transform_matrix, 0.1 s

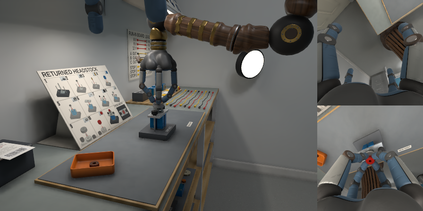R 533 -386 156, 0 0 -100, -98 -18 0, 22, tips 0 -20 179, 20 0 179, 0 21 178, -21 0 179. L 559 205 368, 0 0 -100, 0 -100 0, 195, tips 0 110 179, 110 0 179, 0 -110 179, -110 0 179. Base. Camera 412 435 322, 14 -96 -23, -99 -15 0
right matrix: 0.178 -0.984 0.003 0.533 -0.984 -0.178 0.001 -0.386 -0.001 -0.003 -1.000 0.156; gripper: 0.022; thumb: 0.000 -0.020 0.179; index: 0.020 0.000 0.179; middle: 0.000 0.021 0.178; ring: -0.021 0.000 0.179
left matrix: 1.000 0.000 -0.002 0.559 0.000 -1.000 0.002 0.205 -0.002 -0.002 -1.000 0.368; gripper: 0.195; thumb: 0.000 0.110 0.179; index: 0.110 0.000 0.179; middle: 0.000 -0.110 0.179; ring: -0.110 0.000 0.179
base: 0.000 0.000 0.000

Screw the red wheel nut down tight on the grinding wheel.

right matrix: 0.204 -0.979 0.003 0.533 -0.979 -0.204 -0.003 -0.385 0.003 -0.002 -1.000 0.156; gripper: 0.008; thumb: 0.000 -0.019 0.178; index: 0.018 0.000 0.178; middle: 0.000 0.020 0.177; ring: -0.019 0.000 0.178
left matrix: 1.000 0.000 -0.003 0.558 0.000 -1.000 0.002 0.205 -0.003 -0.002 -1.000 0.368
